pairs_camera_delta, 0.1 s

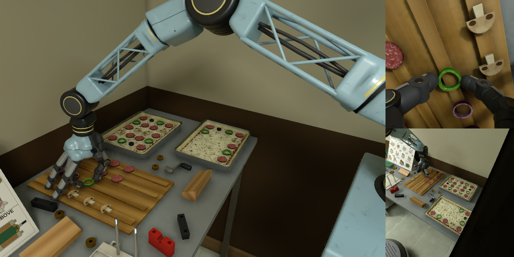R -345 167 921, -9 89 45, -75 23 -62, 31, tips 0 -29 176, 30 113 167, 0 26 178, -30 111 167. Camera 1515, 8 -88 -46

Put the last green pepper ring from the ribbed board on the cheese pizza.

position x=+8 y=-17 z=-4 rotation rx=+0.0 ry=+0.2 rz=+0.1 grip=-15 thumb thumb_x=+0 thumb_y=+2 thumb_z=-1 index index_x=+0 index_y=+4 index_z=-3 middle middle_x=+0 middle_y=-4 middle_z=-1 ring ring_x=+0 ring_y=+0 ring_z=+0
